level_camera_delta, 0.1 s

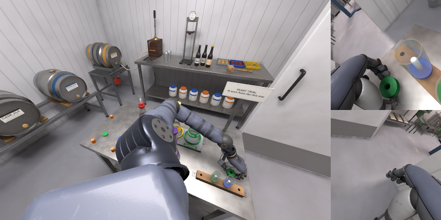R 496 352 -195, 0 100 0, 96 0 27, 96, tips 15 -12 123, 21 106 124, 4 106 125, -13 107 122, -28 104 102. L 365 663 234, 0 100 0, -82 0 57, 46, tips 15 -17 124, 24 -77 126, 6 -77 125, -10 -40 67, -21 -39 59. Head 75 41. Camera 694, 0 66 76, 100 0 0

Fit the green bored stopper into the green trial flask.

R500500500 L500503500500500500477t500491500i500508500m500508500r500500500l500500500 E499500
